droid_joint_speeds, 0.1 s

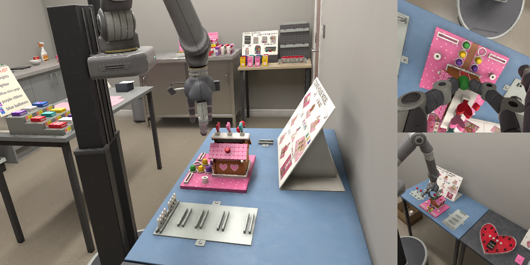R joints 62 37 25 133 -46 23 -104, 355 -221 183, 0 5 -100, -10 99 5, 14, tips 0 -19 175, 30 97 176, 0 18 178, -30 95 177. Torso joints 987. Base. Camera 410 -1261 546, -6 94 -34, 100 4 -9

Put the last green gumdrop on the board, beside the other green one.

[-0.88, 0.21, -0.72, 0.34, -1.06, -0.82, 1.93, 1.00, 0.000, 0.000, 0.000, 0.000, 0.000, 0.000, 0.000, 0.000, 0.000, 0.000, 0.000, 0.000, 0.006, 0.000, 0.000, 0.00]
